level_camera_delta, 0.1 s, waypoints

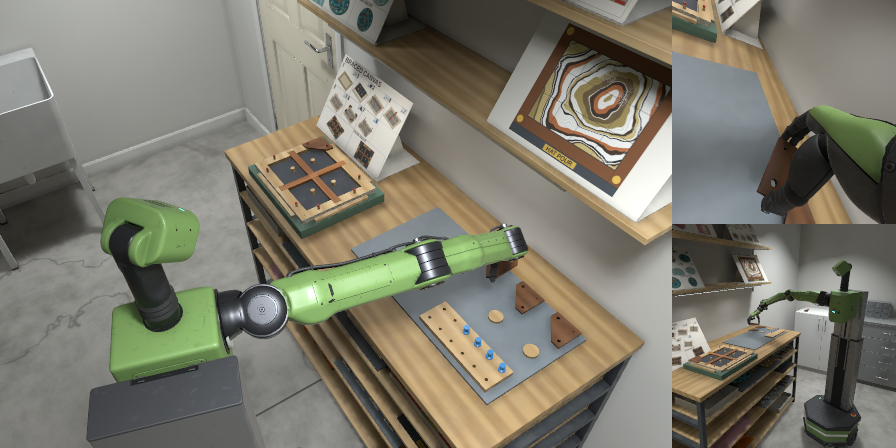R 360 1178 1032, 0 100 1, 20 -1 98, 79, tips 15 1 124, 24 94 126, 7 94 125, -10 43 56. Base. Camera 1294, -4 70 72, 100 6 0

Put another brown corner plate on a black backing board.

R498500502501501500486t500512500i500495501m500494500r500500500 B520501537
